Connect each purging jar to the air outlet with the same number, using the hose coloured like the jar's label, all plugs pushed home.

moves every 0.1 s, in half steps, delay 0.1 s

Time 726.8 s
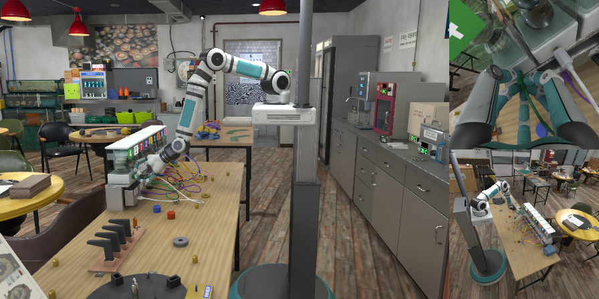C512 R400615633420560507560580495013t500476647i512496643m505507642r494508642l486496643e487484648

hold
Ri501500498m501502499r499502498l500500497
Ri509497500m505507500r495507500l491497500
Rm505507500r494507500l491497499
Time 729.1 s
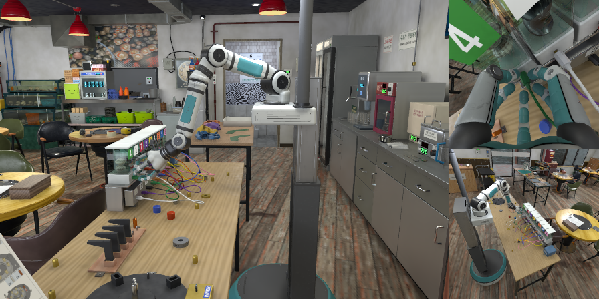C512 R402609633420560509559580492033t500475647i523492646m514520647r486520647l477492646e490478648

R517468549500508500500
R517486576500510500500
R514500579500508500500
R509512569
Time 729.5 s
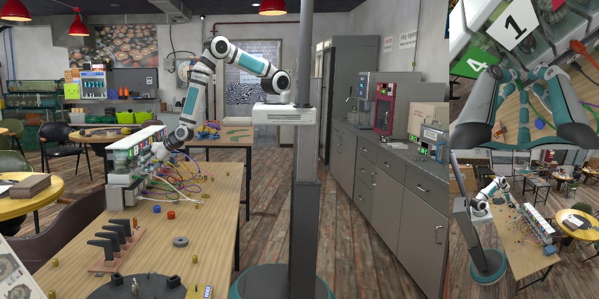C512 R405602645421560514559580489033t500475647i523492646m514520646r486520647l477492646e490470654

R502532541500496500500
R495548518500488500500
R490548507501484502500
R492540502501486502500
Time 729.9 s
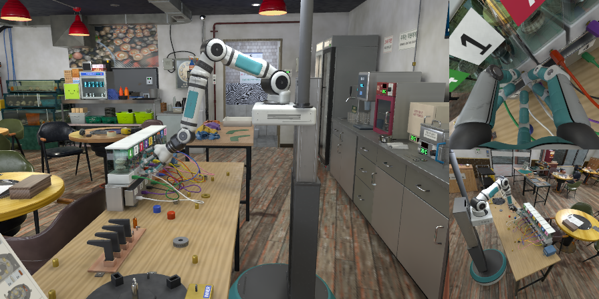C512 R405609652421560512559580491033t500475647i523492646m514520646r486520647l477492646e487475657

R497522503500492500500
hold
R503498501
hold
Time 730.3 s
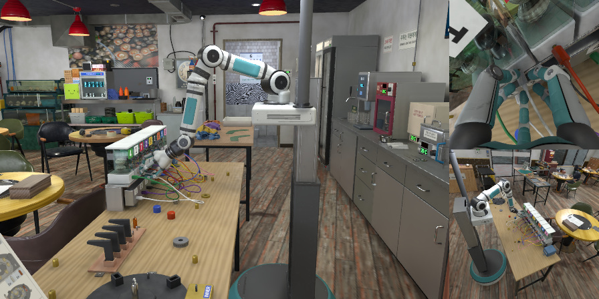C512 R404614652420560507560580495033t500475647i523492646m514520646r486520647l477492646e484480659

Ri491503500m495492500r505492500l509503500
R503498501i486505495m492488496r509488495l513505496
Ri485505494m490487493r510486493l515505494
Ri484505492m489486491r511486490l516505491
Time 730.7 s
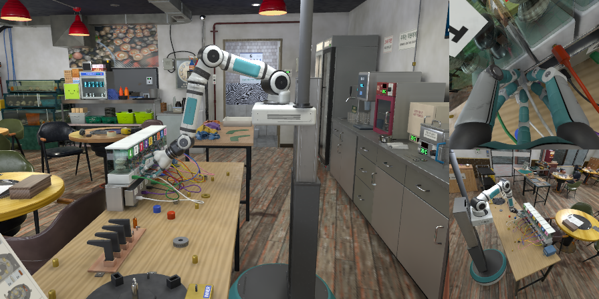C512 R404614652420560507560580495025t500475647i517494646m511515646r489514646l483494646e484480659

Ri485505491m490487490r510486489l517505489
Ri484506489m489486488r511486488l517506488
Rm489488488r512488488l517507488
hold
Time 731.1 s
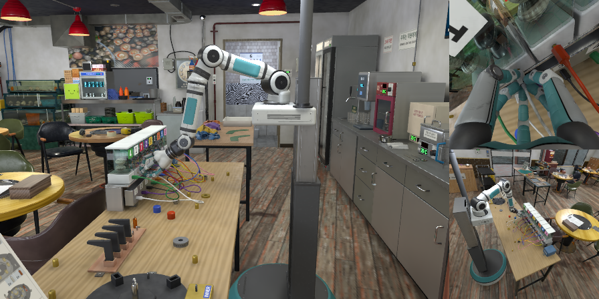C512 R404614652420560507560580495014t500475647i513494644m507507642r492507642l487494644e484480659

Ri484507489
Rm489490490r511490490
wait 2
R497498503
R490500503
R484500503
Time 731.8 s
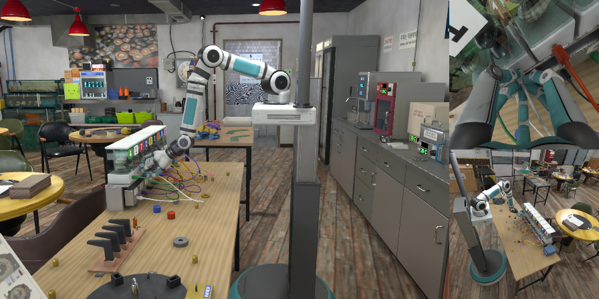C512 R404615652420560507560580495013t500476647i513494643m507507642r493507642l487494644e484480659

R480498504500502500500
R476496503
R471496503
R468494504
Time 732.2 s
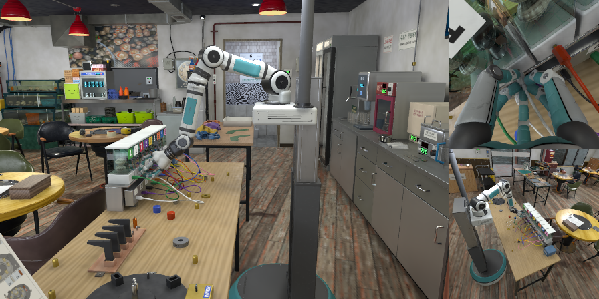C512 R403615652421561507560580495015t500476647i513496643m507508642r493508642l487495643e484481659

R464494505
hold
R466494504499500503500
hold
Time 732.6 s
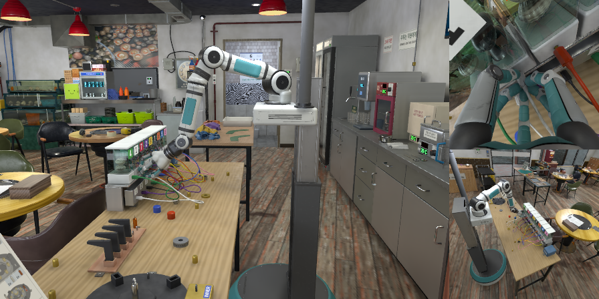C512 R402615652421561507561579495017t500476647i513498642m507510643r493510643l488497642e483481660

hold
R466490504
R464486505
R464486505
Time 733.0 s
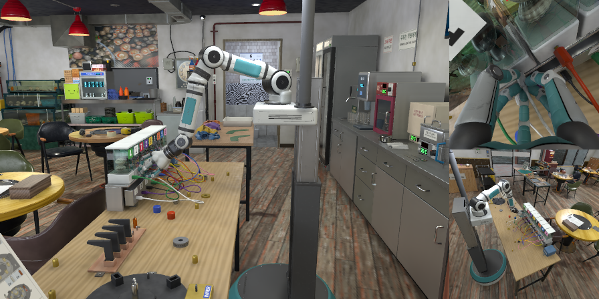C512 R402615652422562507561579495017t500476647i513498642m507511643r493510643l488497642e483481660

hold
hold
hold
R480494502
R490496501
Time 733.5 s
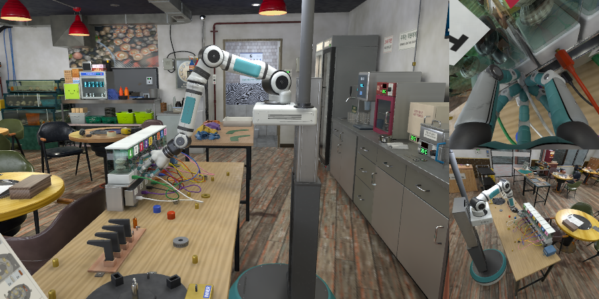C512 R401614653422562507561579495017t500476647i513498642m507511643r493510643l488497642e483480660

R498496501
R504496501
R504494501
R504494501
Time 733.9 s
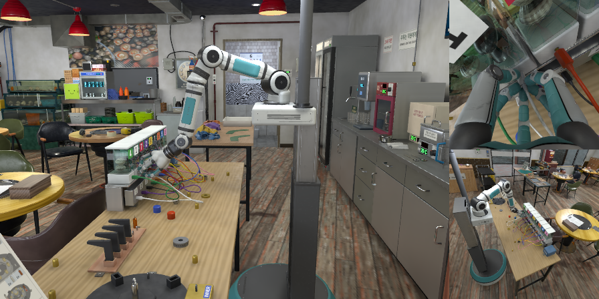C512 R402615653421561507560580495015t500476647i513496643m507509643r493509642l488495643e484480659

hold
hold
Ri500500497m500501498r500502498l500500497
Ri509497500m505508500r495508500l491498500
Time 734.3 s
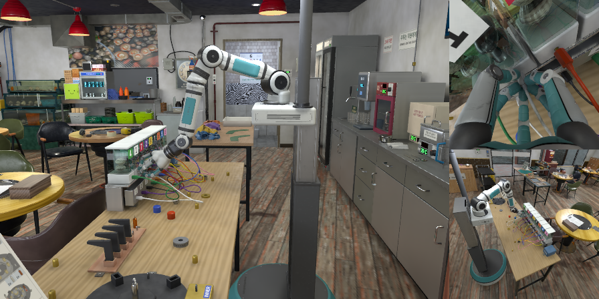C512 R402614652421560507560580495015t500476647i513496643m507509643r493508642l488495643e484480659

hold
Ri509497499m505508499r495508499l491498499
R503498503i509497501m506509500r493509501l491497501
Ri504498503m504506503r496506503l495498503
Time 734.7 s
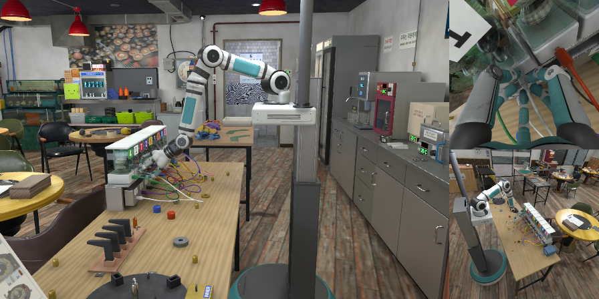C512 R402614652420560507560580495026t500475647i521494643m512516642r488515642l480493642e484480659

Ri500499503m502503504r498503504l499500504
Ri498500503m499499503r501499503
Rm499498502r501499502l502501502
Rr501499501
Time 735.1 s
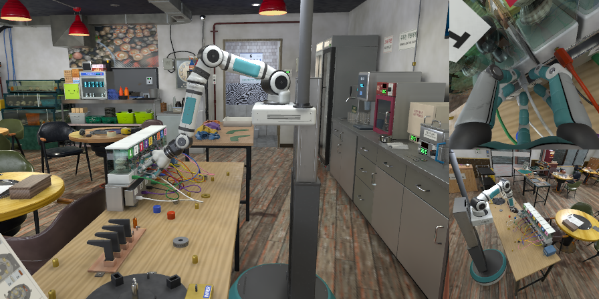C512 R402614652421560507560580495035t500475647i525492645m515521645r484521645l476492645e484480659

Ri499501500
hold
R504494501
R511472501500508500500
R521448500500514500500
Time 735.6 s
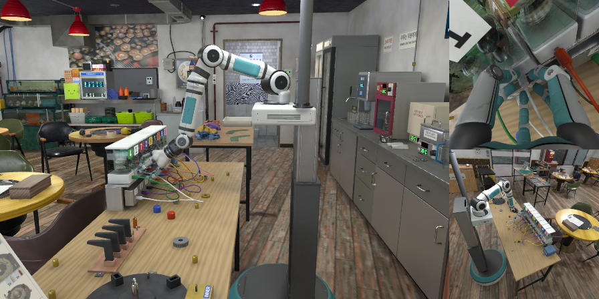C512 R403612653421560509560580493033t500475647i524493646m515520646r485520646l477492647e485478659

R534436496500510500500
R545438497
R548450500500494500500
R544466501500486500500
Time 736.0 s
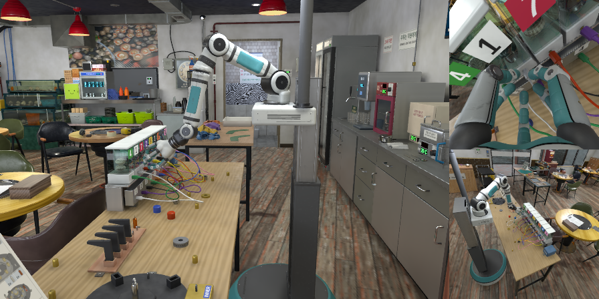C512 R412599651421560511560580492033t500475647i524493646m515520646r485520646l477492647e492465658

R528482502
R511494501500496500500
hold
hold
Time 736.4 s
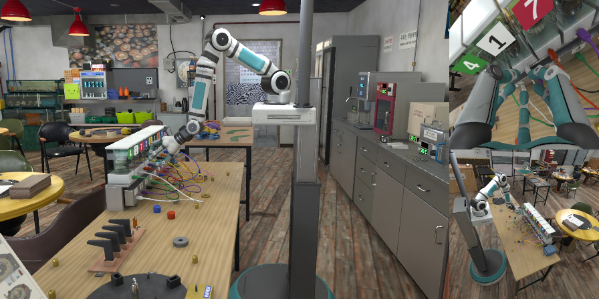C512 R415597651421561507560580495033t500475647i524493646m515520646r485520646l477492647e493462659

hold
B499494500
B498484500
B497472500
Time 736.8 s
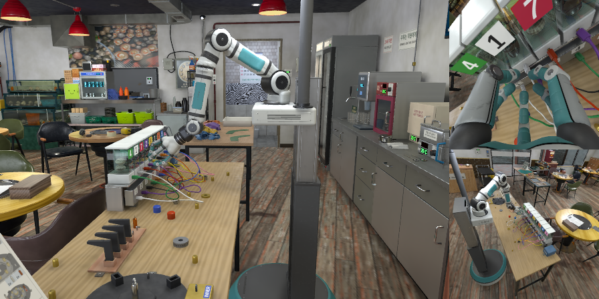C512 R415598652421561507560580495033t500475647i524493646m515520646r485520646l477492647e493462660

B496462500
B495452501
B494445501
B493440500
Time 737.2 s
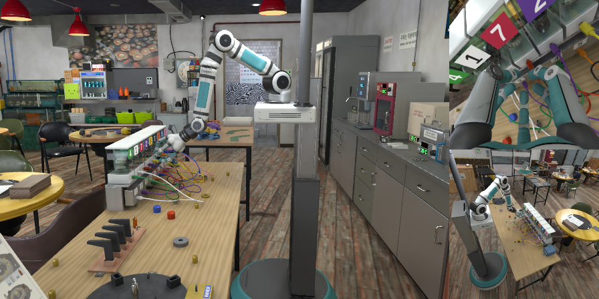C512 R420597674421561507560580495033t500475647i524493646m515520646r485520646l477492647e499462681

B493438500
B493436501
B493437501
B493440500
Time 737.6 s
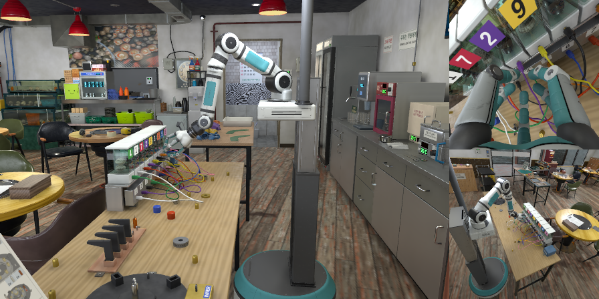C512 R427598701421561506560580495033t500475647i524493646m515520646r485520646l477492647e505462708

B494445500
B494451501
B495460501
B497470500
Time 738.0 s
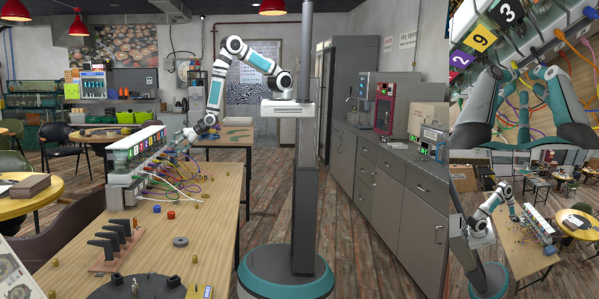C512 R432597722421561506560580495033t500475647i524493646m515520646r485520646l477492647e510462729

B498481500
B499492500
hold
hold
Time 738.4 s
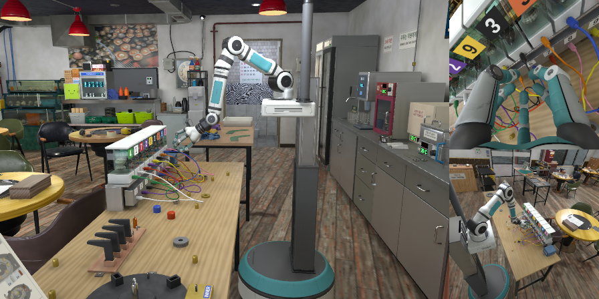C512 R433598727421561506560580495033t500475647i524493646m515520646r485520646l477492647e512462735

R491494471500506500500 B500499500
R479490446500510500500
R471490425
R466494414
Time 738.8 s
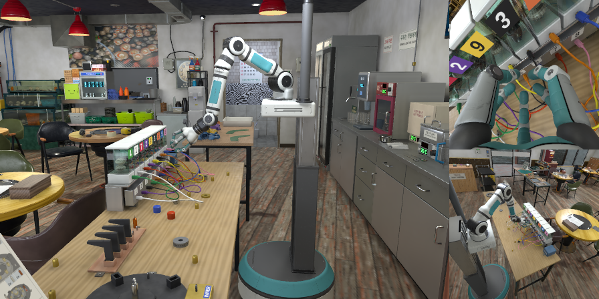C512 R429596716421561510560580493033t500475647i524493646m515520646r485520646l477492647e513464728

R461496407500496500500
R461496407500492500500
R462496409
R464496409499496502500
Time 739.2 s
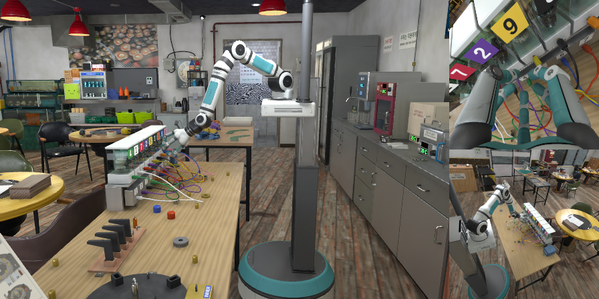C512 R420596696421561508561579495033t500475647i524493646m515520646r485520646l477492647e514471720

R463498407
R464500410
R470508428500500500500
R475518447
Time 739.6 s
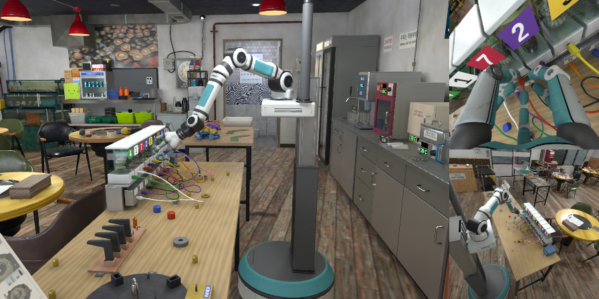C512 R412597678420560507560580495033t500475647i524493646m515520646r485520646l477492647e514479714

R478534469
R483544484
R493530496
R501508502
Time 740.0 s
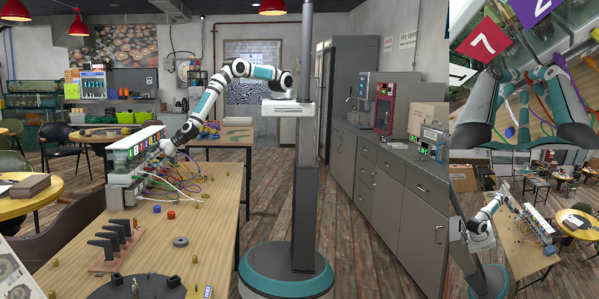C512 R407605671421560507560580495033t500475647i524493646m515520646r485520646l477492647e512491710

hold
hold
R499518502498500501500
R495536504
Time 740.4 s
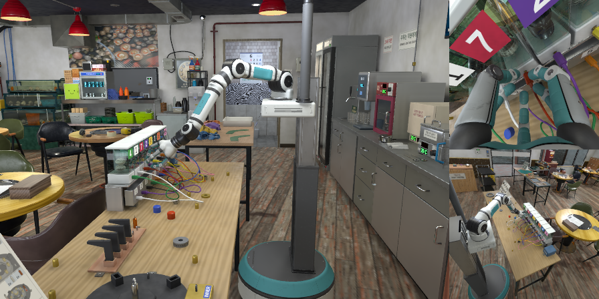C512 R407607671420560507560580495033t500475647i524493646m515520646r485520646l477492647e512494710

R494540506
R495532504
R499518502
hold
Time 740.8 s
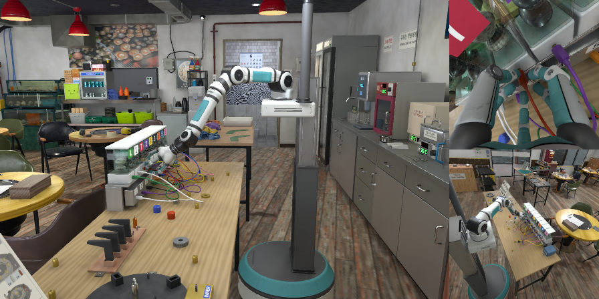C512 R406615672420560507560580495033t500475647i524493646m515520646r485520646l477492647e511501710

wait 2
Ri491502500m494493500r506493500l509503500
Ri487504496m491488495r508489496l514505495
Ri485505494m490487493r509487494l516505493
Ri484505492m490486491r510486492l517505491
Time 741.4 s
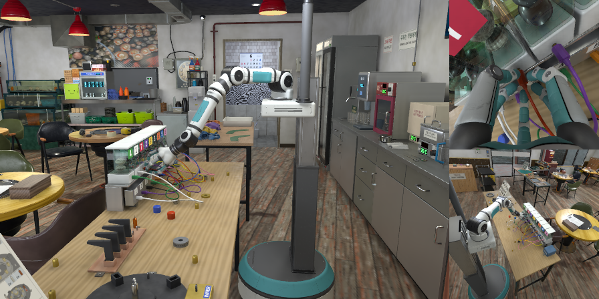C512 R406615672420560507560580495025t500475647i518494646m511515646r489515646l483494646e511501710

Ri484505490m491487491r509488492l516505490
Ri483506488m490487490r510487490l517506488
Rr510489490
Rm490490490
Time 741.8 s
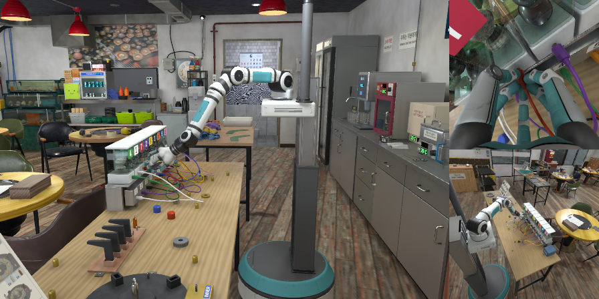C512 R406615672420560507560580495013t500475647i514494644m507507642r493507642l487494644e511501710

hold
hold
R495496506
R489498505
R483498505
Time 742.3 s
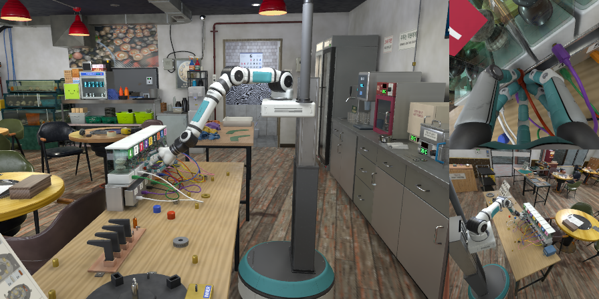C512 R405615672420560507560580495013t500476647i513494644m507507641r493507642l487494643e510502710

R479496506
R475496508
R471496507
R469496507
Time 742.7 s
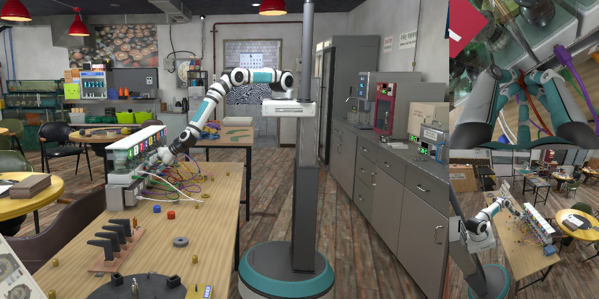C512 R404615672421560506560580495014t500476647i513496642m506508641r493508642l487496643e510504710

R465494509
hold
hold
R473496506
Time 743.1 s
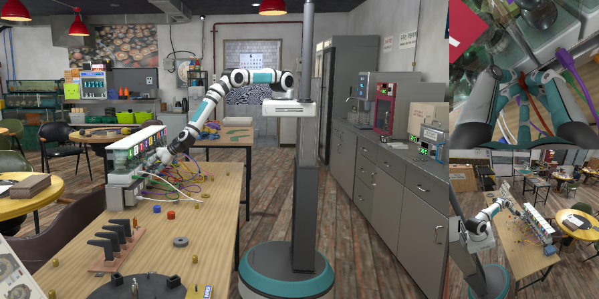C512 R403615672421561506560580495016t500475647i514498642m507510642r494509642l488497642e510504711

hold
R475496506
R483496505
R491494505
R499494504
R506494505
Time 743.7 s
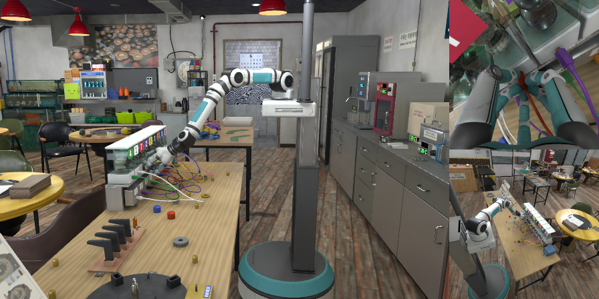C512 R403615672421560506560580495015t500475647i514497642m507509642r494509642l487497642e510503710

R506494505
hold
hold
Ri509497499m505508500r495508500l491497500
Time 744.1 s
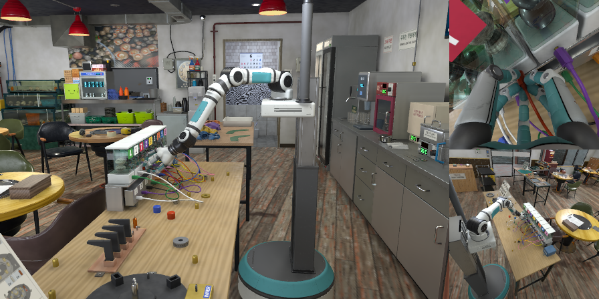C512 R404615672420560507560580495014t500475647i513495643m507508642r494508642l487496643e510502710

hold
Rm505508500r495508500l491497499
Ri510497500m505508499r495508499l491497499
Ri506498503m505507503r495507502l494498502
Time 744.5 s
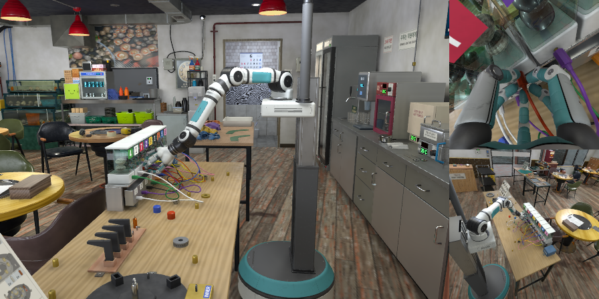C512 R404614672420560507560580495024t500475647i520493642m511514641r489514642l480493642e510502710

Ri502499504m503504504r497505504l498499504
R502498501i497501503m501501504r499501504l502501503
Ri497501502m500499503r500500503l502501503
hold
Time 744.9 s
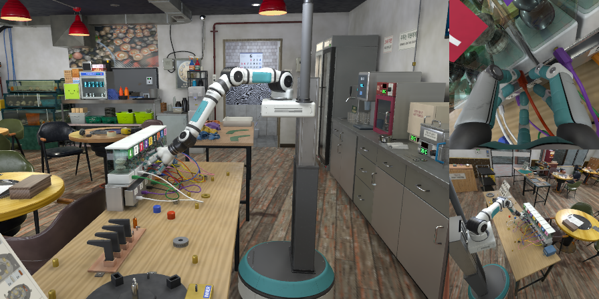C512 R404615672420560507560580495034t500475647i525492645m515521645r485521645l475492645e510502710

Ri500500501
hold
hold
R511470501
R523444501
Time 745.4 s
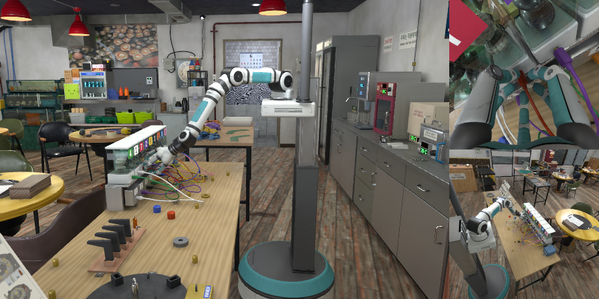C512 R404613672420560507560580495034t500475647i524492646m515520647r485520646l476492647e510500710

R535432500
R544436499
R548448498
R546464499
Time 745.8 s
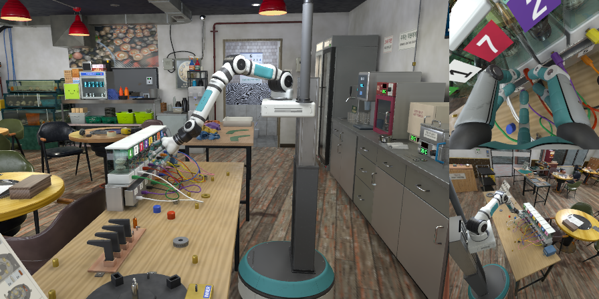C512 R413599671420560506560580495033t500475647i524492646m515520647r485520646l476492647e515484710

R529482500
R511492501
hold
hold
